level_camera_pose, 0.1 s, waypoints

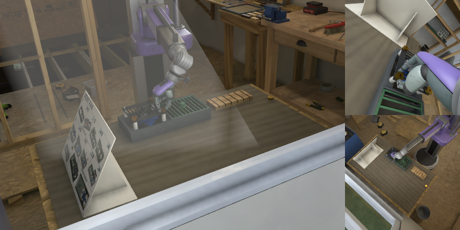R -95 750 1443, -1 100 -1, -96 -1 -28, 2, tips 12 31 121, 22 64 123, 7 33 70, -8 29 64, -17 31 56. Base. Camera 870, -3 48 88, 100 7 0
R476687611499600499404499472002t500500500i500500500m500500500r500500500l500500500 B500500500

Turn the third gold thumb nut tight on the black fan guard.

R476687610500600500400500503000t512539477i501461481m500500501r499500498l500500501 B500500501
